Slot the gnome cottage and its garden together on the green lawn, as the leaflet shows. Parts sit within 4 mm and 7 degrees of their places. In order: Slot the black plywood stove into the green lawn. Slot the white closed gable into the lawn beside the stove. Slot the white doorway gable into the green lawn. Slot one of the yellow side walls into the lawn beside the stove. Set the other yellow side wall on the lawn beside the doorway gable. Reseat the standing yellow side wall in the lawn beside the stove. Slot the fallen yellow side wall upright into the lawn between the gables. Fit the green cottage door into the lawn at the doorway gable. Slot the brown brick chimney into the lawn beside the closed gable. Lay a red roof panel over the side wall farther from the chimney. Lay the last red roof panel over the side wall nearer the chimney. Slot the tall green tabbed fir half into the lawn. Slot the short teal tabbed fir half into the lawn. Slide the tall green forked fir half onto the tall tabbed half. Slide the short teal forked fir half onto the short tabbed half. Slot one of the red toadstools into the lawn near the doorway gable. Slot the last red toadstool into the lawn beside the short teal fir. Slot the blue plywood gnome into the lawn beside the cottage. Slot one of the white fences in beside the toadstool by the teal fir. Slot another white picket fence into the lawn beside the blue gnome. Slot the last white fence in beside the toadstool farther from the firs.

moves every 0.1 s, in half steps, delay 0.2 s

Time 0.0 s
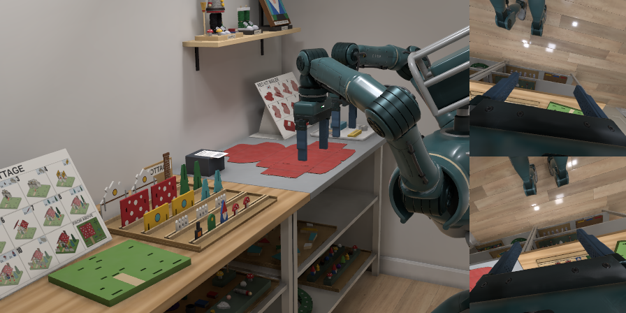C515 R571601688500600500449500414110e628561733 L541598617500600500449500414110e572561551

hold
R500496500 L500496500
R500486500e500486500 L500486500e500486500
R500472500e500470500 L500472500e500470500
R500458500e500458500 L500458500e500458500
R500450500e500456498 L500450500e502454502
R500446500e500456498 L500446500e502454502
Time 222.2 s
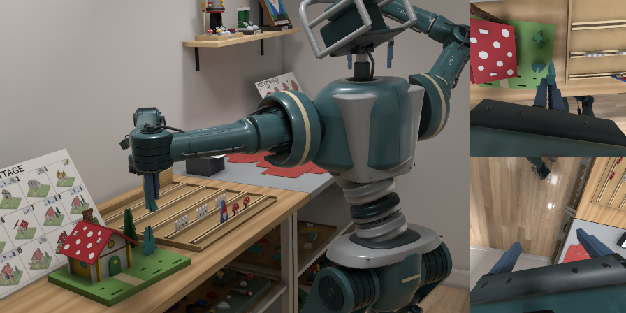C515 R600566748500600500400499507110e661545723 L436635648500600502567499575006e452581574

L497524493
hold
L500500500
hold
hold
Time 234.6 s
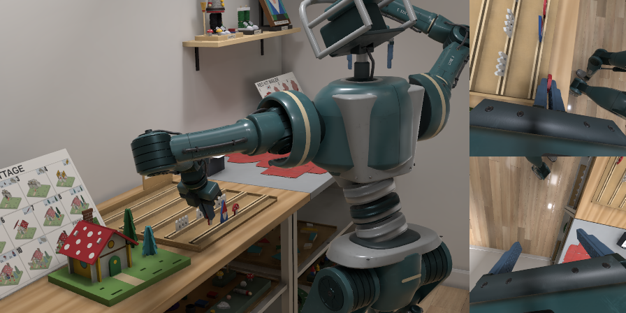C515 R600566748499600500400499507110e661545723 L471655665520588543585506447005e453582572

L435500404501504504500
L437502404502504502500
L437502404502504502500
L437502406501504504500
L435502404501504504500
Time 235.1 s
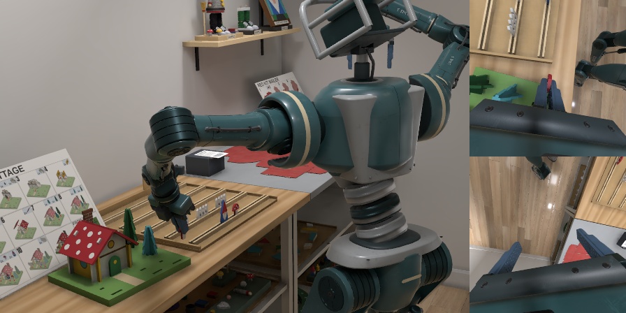C515 R600566748499600501400499507110e661545723 L455655640519587544583510445005e466568556

L436504408502504502500e527508475
L432506409502504502500
L427508413501504504500
L420510417501504504500
L416512427502504502500
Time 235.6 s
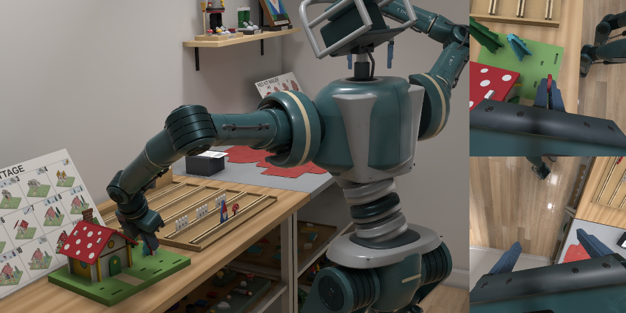C515 R600566748499600501400499507110e661545723 L436655613518587546581513443005e475567549

L410516438500504502500
L412520450500502502500
L435528469
L462532485
L483522495
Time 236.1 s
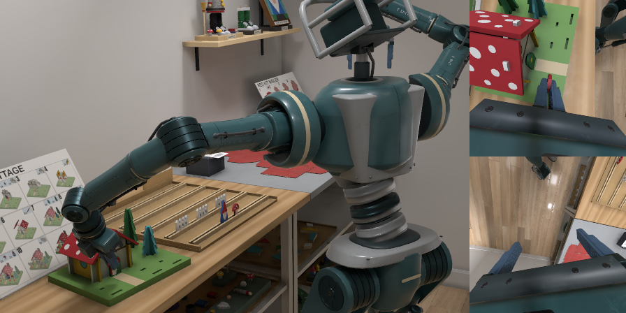C515 R600566748499600500400499507110e661545723 L415659596518586547579516441005e466575555

L494508499
hold
hold
hold
L500506500500500502500
L500514498
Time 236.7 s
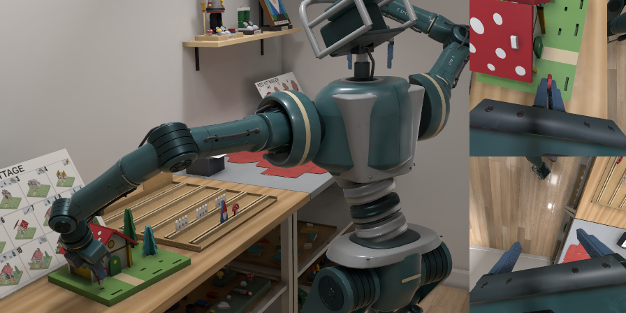C515 R600566748500600501400499507110e661545723 L411663595517587547579516441005e464576557

L500516500
L500512500
L502508500
hold
L502504498
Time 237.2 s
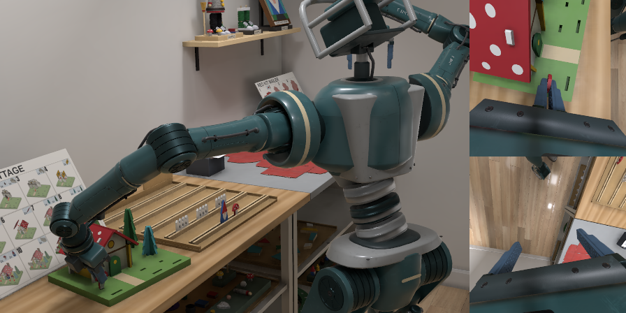C515 R600566748500600501400499507110e661545723 L411666595517587547579516441005e463577557

L504504499
L507504497
hold
L503504496495500495500
L500504498494500491500
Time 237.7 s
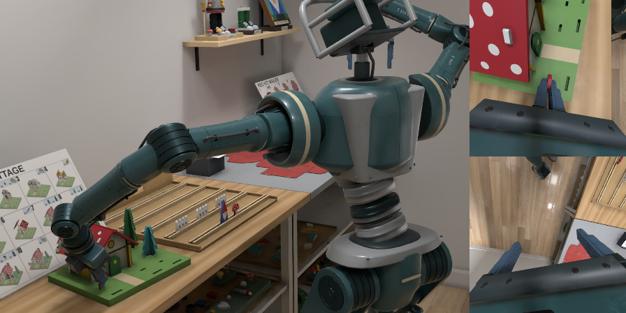C515 R600566748500600501400499507110e661545723 L412666595516587547579517442005e464577557

L500508500490500488500
L500510502490500488500
L500512502488500488500
L498512502490500488500
L498508500494500491500
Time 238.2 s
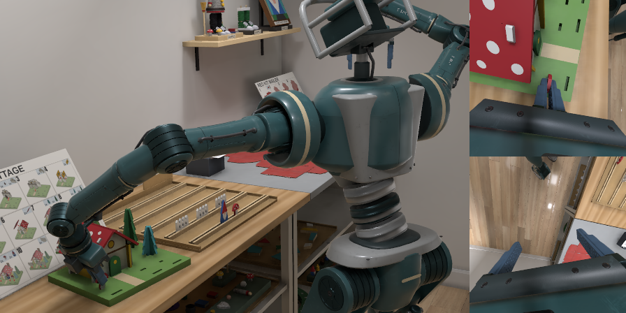C515 R600566748500600501400499507110e661545723 L411667595523588542580507441005e460579561

hold
L500504500
hold
L500500500500500500500
hold
hold
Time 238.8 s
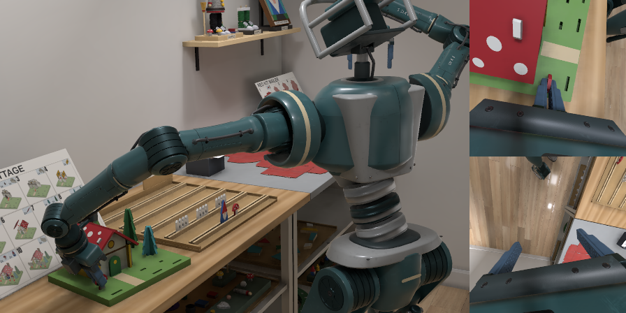C515 R600566748499600501400499507110e661545723 L411668596527588539581501441005e458580564

hold
L500500500500500500510
L500500500500500500509
hold
hold
hold
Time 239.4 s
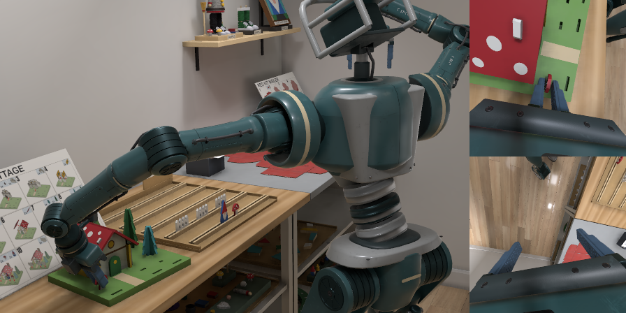C515 R600566748500600501400499507110e661545723 L411668596527588539581501441014e458580564

L493482493
L487460483
L503450486
L531458500498500502511
L561468520
L580472540495500503500
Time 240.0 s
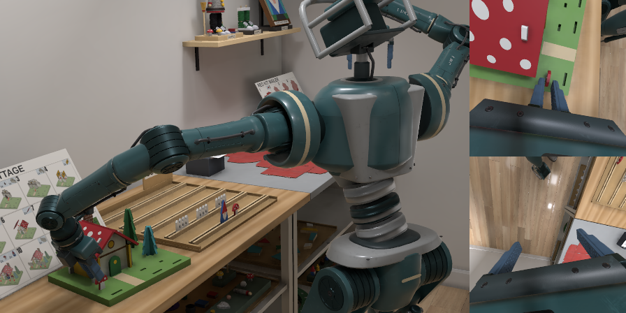C515 R600566748500600501400500507110e661545723 L411660593527588539581501441015e462576559

L585474557493498505500
L582476569493498505500
L577480578493498505500
L571482583491496504500e506482499
L568484589491496504500e495492507
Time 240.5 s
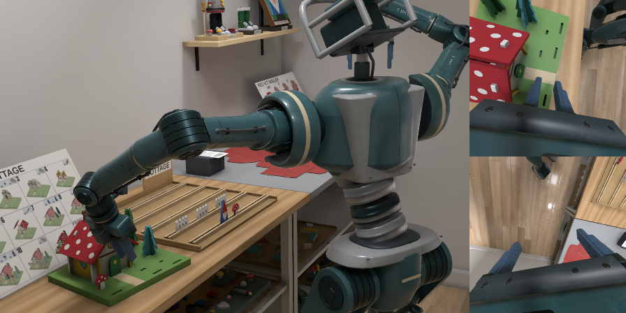C515 R600566748500600501400500507110e661545723 L431654606523591533581500442025e472567551

L564486590491496504500e483500515
L564488590491498504500
L562488591493496505500
L562488591493496507500
L562490591491496506500
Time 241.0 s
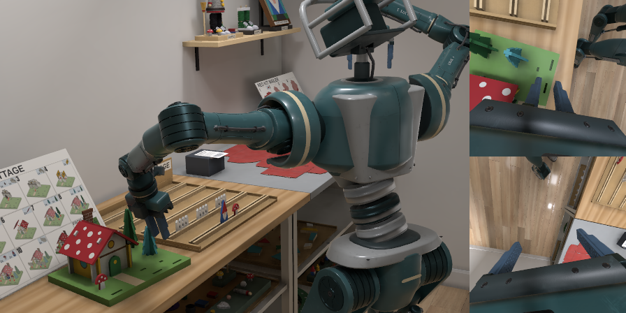C515 R600566748500600501400500507110e661545723 L446650627519595526583499444025e469566554

L562490591491496504500
L561492593491496504500
L560494591491496506500
L562494591491496506500
L560496591493496507500e458576622
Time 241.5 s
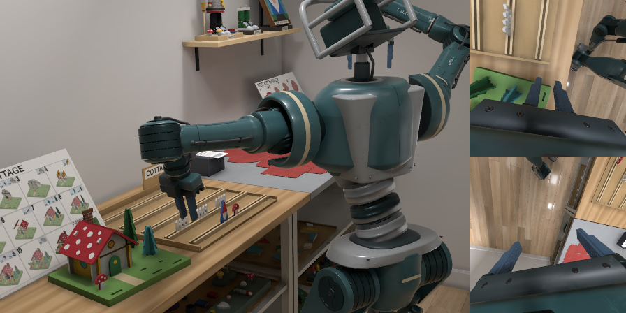C515 R600566748500600501400500507110e661545723 L463648653512598518584499446025e452582573

L560498591493496505500
L559500593491496504500
L559502593491496506500
L555504596491498506500
L550506597491498506500
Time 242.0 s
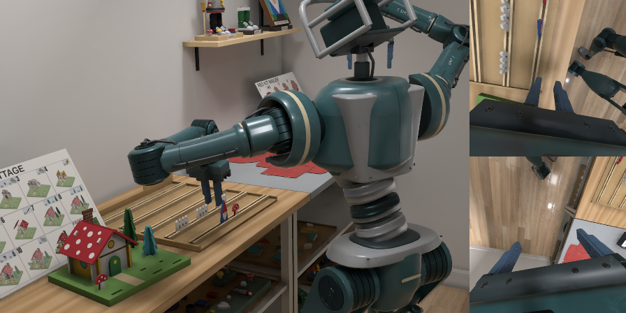C515 R600566748500600501400499507110e661545723 L477647675507599510586499449025e445597600

L544512600491498506500
L533516602493498505500
L519526601495498505500
L508536595497498504500
L503544570
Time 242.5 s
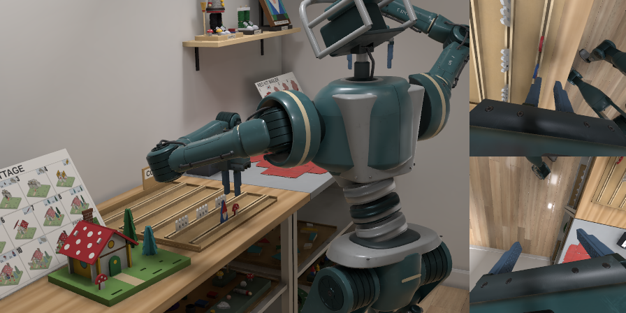C515 R600566748500600501400500507110e661545723 L490650703502600501587499451025e454606641

L499548536500500500500
L497534514
L499516504
hold
hold
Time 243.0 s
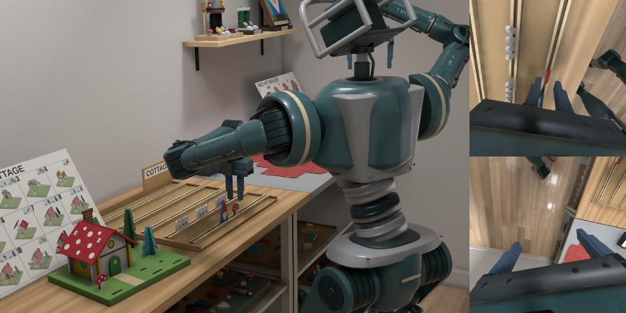C515 R600566748500600501400500507110e661545723 L490660716500600499588499452025e459609648

L498516500
L498532500
L498536500
L500530500
L500522500
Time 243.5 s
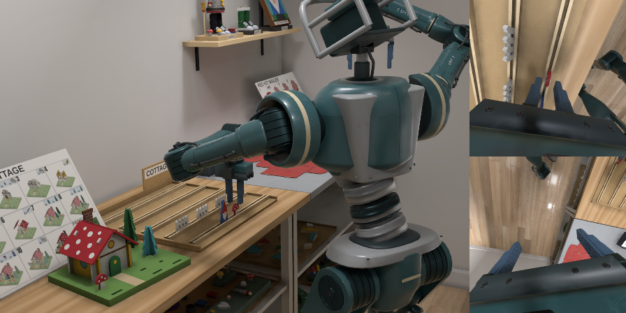C515 R600566748500600501400499507110e661545723 L490664716500600499588499452025e460611648

L500516500
L500508500
hold
hold
L500500500500500500475
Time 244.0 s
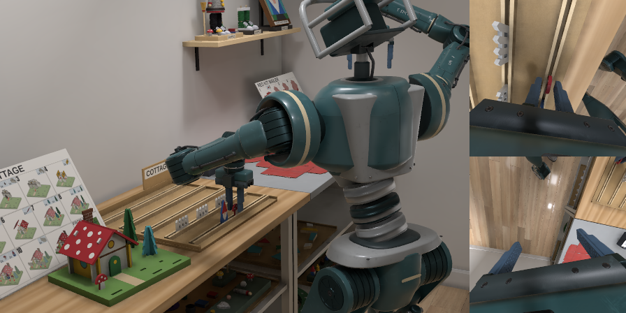C515 R600566748500600501400499507110e661545723 L490668716500600499588499452025e460612647

hold
hold
hold
hold
hold
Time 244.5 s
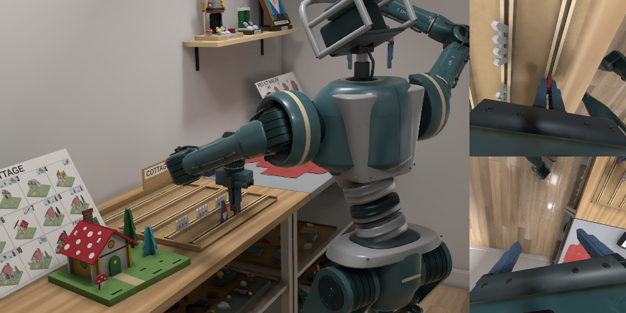C515 R600566748500600501400499507110e661545723 L490668716500600499588499452006e460612647

L500496500
L500478498
L502458490
L509456465
L515464436498502498500
L507474410496504497500
